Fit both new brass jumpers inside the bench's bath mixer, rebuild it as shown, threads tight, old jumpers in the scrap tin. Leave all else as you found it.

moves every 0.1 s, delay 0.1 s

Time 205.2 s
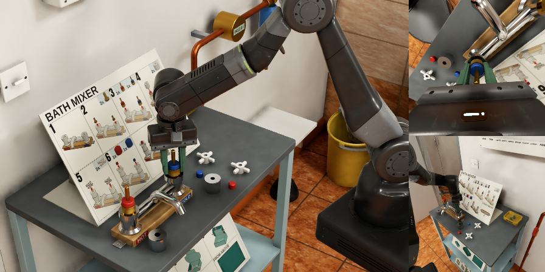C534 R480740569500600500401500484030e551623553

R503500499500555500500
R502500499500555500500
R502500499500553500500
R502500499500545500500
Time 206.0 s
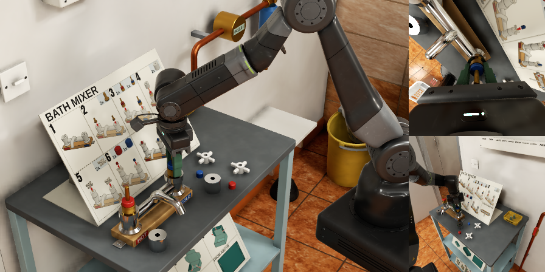C534 R481740569500600500463500593030e551622553

R501499499500500500513
hold
hold
hold
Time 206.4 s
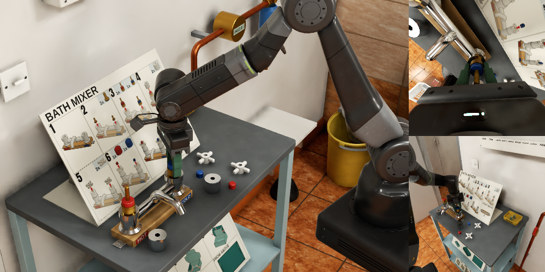C534 R481740569500600500464500593041e551622553

R502500501500497500500
R502500501500486500500
R501499500500473500500
R501499500500460500500
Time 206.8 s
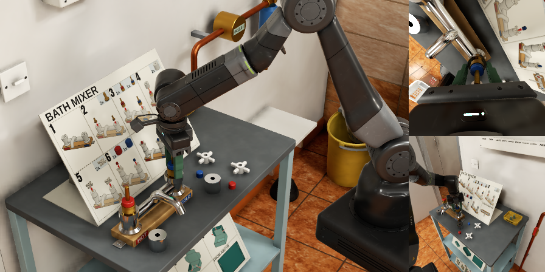C534 R481740569500600500456500590043e551622553

R501499500500450500500
R501499500500446500500
R501499500500445500500
R502499500500445500500
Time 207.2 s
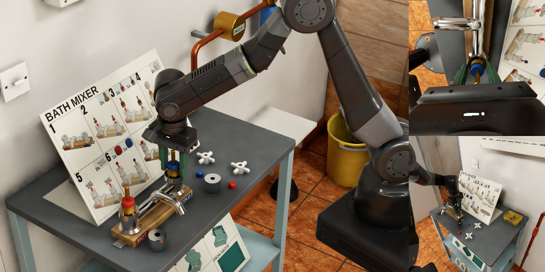C534 R481740568500600500408500540043e551623553

R502499500500445500500
R501499500500445500500
R501500500500445500500
R501500500500445500500
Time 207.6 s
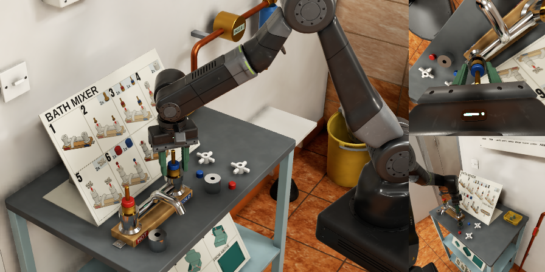C534 R481740568500600500409501458043e551622553

R501499500500445500500
R501499500500445500500
R501499500500445500500
R502499501500445500500
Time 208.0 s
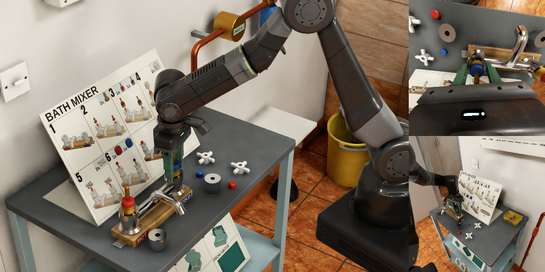C534 R481740568500600500470500405043e551622553

R502499501500445500500
R501499500500445500500
R501499500500445500500
R501499500500445500500
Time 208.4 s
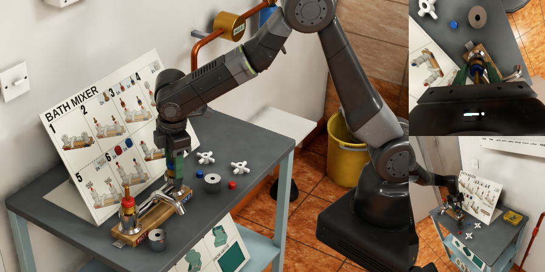C534 R481740569500600500551500414043e551622553

R501499500500445500500
R501500500500445500500
R501500500500446500500
R501499500500446501500
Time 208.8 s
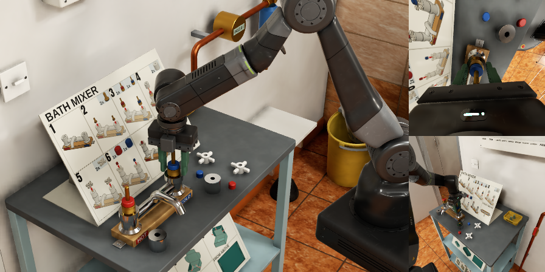C534 R481740569500600500598500480043e551623553

R501499500500445501500
R502499500500445500500
R502499500500447500500
R501499500500455500500
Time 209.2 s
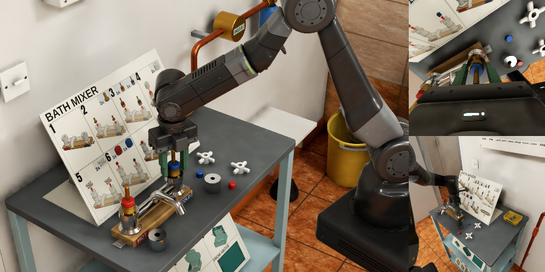C534 R481740568500600500581500559043e551622553

R501499500500465500500
R501499500500481500500
R501499500500494501500
hold
